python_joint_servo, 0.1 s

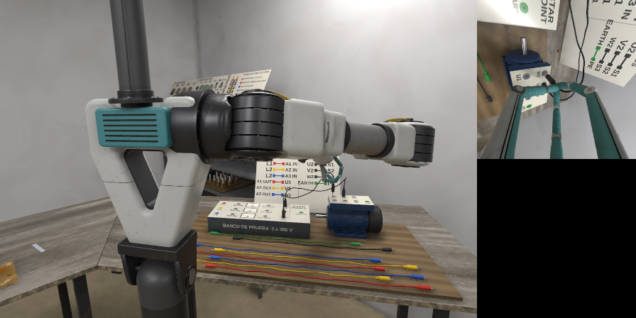R joints 74 57 -85 104 41 -77 78, 715 -385 1120, 55 -29 -78, 72 -30 62, 0, tips 0 -1 196, 5 2 201, -4 3 201. Torso joints 524. Base. Camera -462 -307 1461, 94 26 -21, 26 -97 -3
arm.servo_j([1.296, 0.989, -1.484, 1.823, 0.717, -1.335, 1.368])
arm.gripper.move(0.000)
arm.move_thumb(0.000, -0.001, 0.196)
arm.move_index(0.005, 0.002, 0.201)
arm.move_middle(-0.004, 0.003, 0.201)
torso.move(0.524)
base.move(0.000, 0.000, 0.000)

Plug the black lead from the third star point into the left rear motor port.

arm.servo_j([1.285, 0.987, -1.487, 1.808, 0.708, -1.318, 1.367])
arm.gripper.move(0.057)
arm.move_thumb(0.000, 0.023, 0.185)
arm.move_index(-0.035, -0.020, 0.176)
arm.move_middle(0.035, -0.020, 0.176)
